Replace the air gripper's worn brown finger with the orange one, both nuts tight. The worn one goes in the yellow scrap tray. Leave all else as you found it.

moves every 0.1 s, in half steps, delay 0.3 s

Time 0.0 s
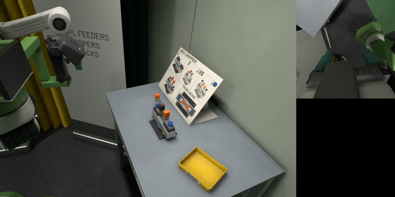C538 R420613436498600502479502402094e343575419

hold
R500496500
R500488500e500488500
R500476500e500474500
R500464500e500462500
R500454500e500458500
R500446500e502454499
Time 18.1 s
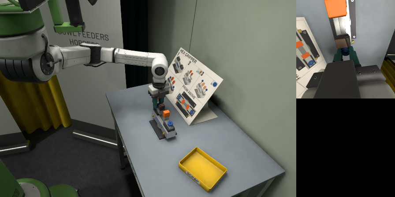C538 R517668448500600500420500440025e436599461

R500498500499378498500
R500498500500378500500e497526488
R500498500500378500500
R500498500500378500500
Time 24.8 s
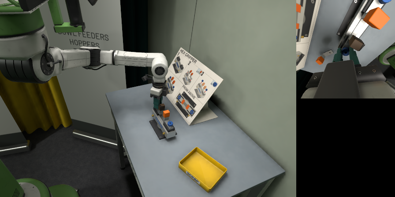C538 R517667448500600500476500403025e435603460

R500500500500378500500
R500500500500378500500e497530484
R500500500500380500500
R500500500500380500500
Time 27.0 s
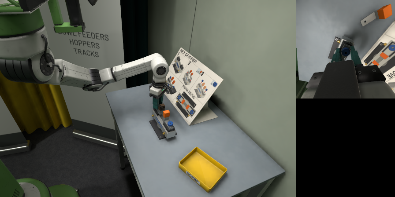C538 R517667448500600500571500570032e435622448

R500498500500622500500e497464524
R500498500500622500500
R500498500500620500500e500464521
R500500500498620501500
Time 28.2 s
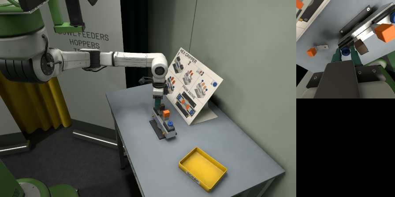C538 R517667448500600500467500406032e435601460

R500500500500622500500
R500500500500620500500
R500500500500620500500e506474507
R500498500500622500500
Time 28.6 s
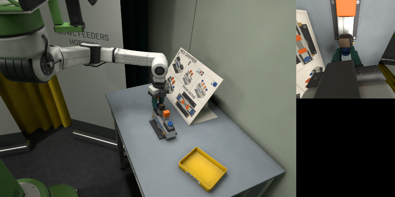C538 R517667448500600500405500467032e436596462

R500498500500620500488
R499500498500608500500
R499500498500590500500e501484504
R500498500500554500500
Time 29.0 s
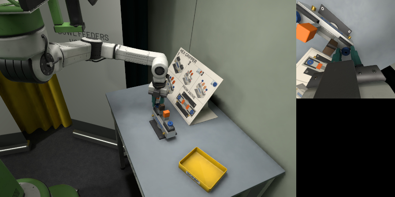C538 R517667448500600500415499553032e438591463

R500498500500520500500
R500498500
hold
R500498500500500500493
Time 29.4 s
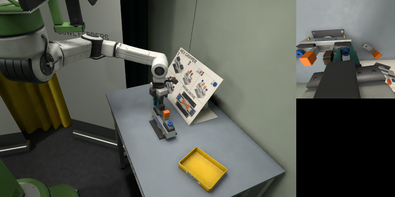C538 R517667448500600501454499589025e438589464

R500498500500500500504
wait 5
R500496500
hold
hold
R500496500499470498500
R501496502499436498500
R501496502500406500500e497514497
R500496500500388500500
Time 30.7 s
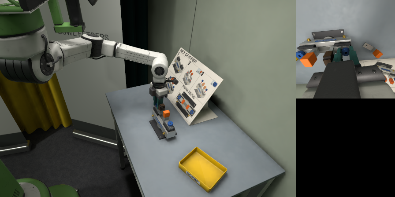C538 R517667448500600501452499588025e438590463

R500496500500380500500e495514497
R500496500500378500500
R501496502500378500500
R501496502500378500500e494516495
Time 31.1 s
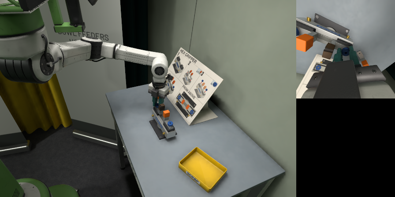C538 R517667448500600500406500535025e437594463

R501496502500378500500
R501496502500378500500
R501496502500378500500
R501496502500378500500e495524491
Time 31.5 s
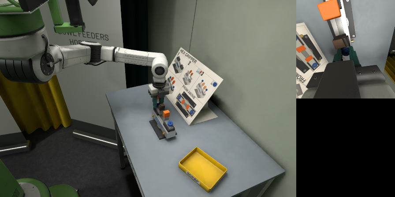C538 R517667448500600500414500449025e436598461

R501496502500378500500
R501496502500378500500
R501496502500378500500e497526488
R501496502500378500500
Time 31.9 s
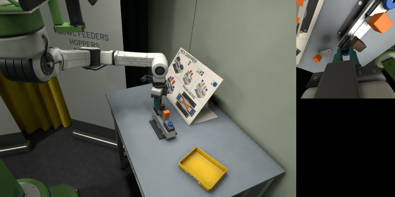C538 R517667448500600500486500401025e435604459

R501496502500378500500
R501496502502378499500e497530484
R501496502502378499500
R501496502500378500500e499530482
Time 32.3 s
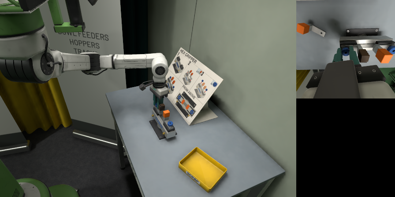C538 R517667448499600500569500428025e434611456

R501496502500378500500
R499496502500378500500
R501496502502378499500e501532477
R499496502502386499510
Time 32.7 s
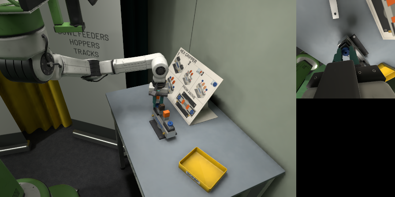C538 R517667448499600500600501509025e435618452

R501498502500422500507
R501498502500462500500
hold
R499500498
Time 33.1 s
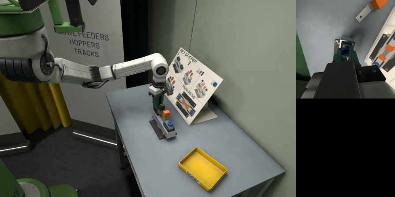C538 R517667448500600500560500580025e435624447

hold
hold
hold
hold
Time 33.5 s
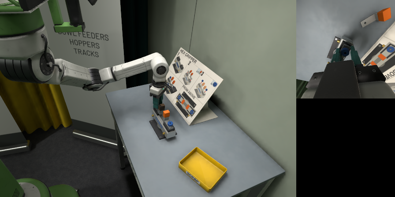C538 R517667448500600500552500585032e435624446

hold
R499498498500548500500e496482516
R499498498500598500500
R500498500500620500500e494464529
R500500500500622500500
R500498500500622500500e497462526
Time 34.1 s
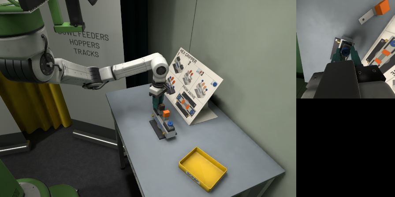C538 R517667448500600500578500562032e435621449

R500498500500622500500
R500500500500622500500
R500500500498622501500e499466519
R500498500498620501500
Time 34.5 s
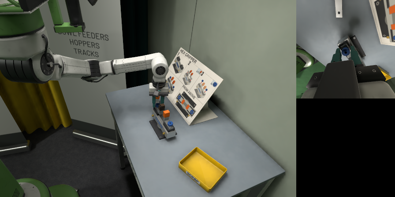C538 R517667448500600501597500477032e434614454

R500498500500620500500
R499498498500622500500e503466516
R499498498500622500500
R500498500500622500500
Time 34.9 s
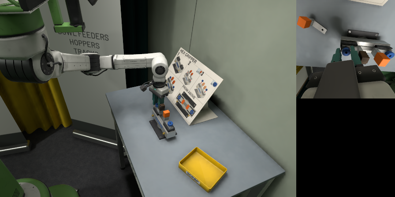C538 R517667448500600500544500410032e435607458

R500500500500622500500e503470512
R500500500500622500500
R498500501500622500500
R500500500500622500500e502476508
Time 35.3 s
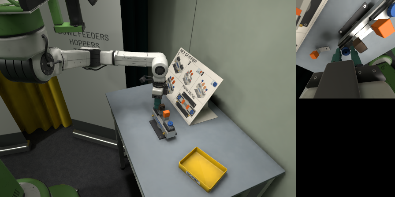C538 R517667448500600500456500410032e436600461

R500498500500622500500
R500498500500622500500
R500500500500620500500e506476507
R500498500500620500500
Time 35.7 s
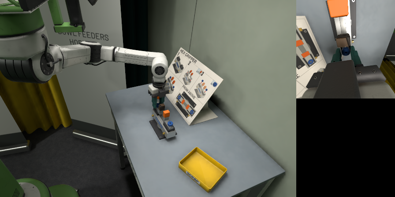C538 R517667448500600501402500478032e437595462

R500498500500620500488
R499500498500610500500
R499500498500590500500e503486503
R500498500500554500500
